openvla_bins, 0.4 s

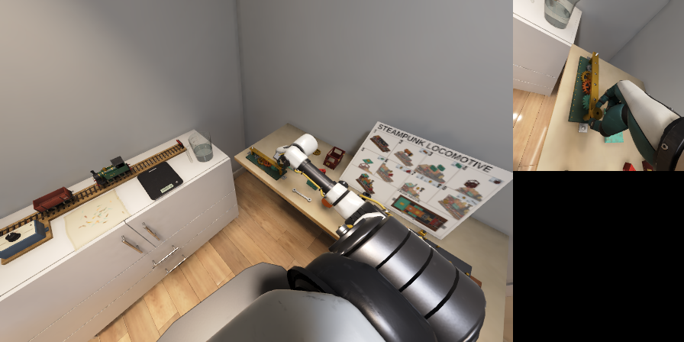R 118 -26 835, 0 67 75, -41 -68 61, 14, tips 16 26 124, 15 67 125, 7 45 69, -10 42 62, -22 41 56. Base. Head -34 48. Camera 677, 0 -67 -75

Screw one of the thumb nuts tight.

128 128 128 128 128 128 19 114 134 128 141 122 128 128 128 128 128 128 128 128 128 128 128 128 128 128 128
